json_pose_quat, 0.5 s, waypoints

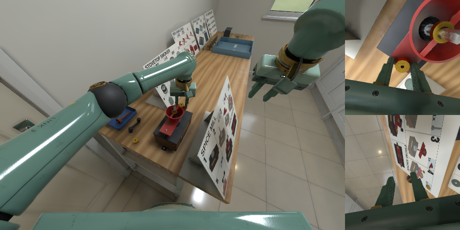R 416 -278 1170, 26 -10 -96, 38 92 0, 32. L 549 -48 999, 0 0 -100, 5 100 0, 35. Base. Head 0 49. Camera 131 -1 1407, 65 0 -76, 0 -100 0
{"right": {"position": [0.416, -0.278, 1.170], "rotation": [0.139, 0.192, 0.971, -0.026], "gripper": 0.032}, "left": {"position": [0.549, -0.048, 0.999], "rotation": [0.000, 0.026, 1.000, 0.000], "gripper": 0.035}, "base": [0.000, 0.000, 0.000], "head": [-0.005, 0.862]}

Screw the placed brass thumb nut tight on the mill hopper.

{"left": {"position": [0.549, -0.047, 0.999], "rotation": [0.000, -0.515, 0.857, 0.000]}, "head": [-0.003, 0.860]}
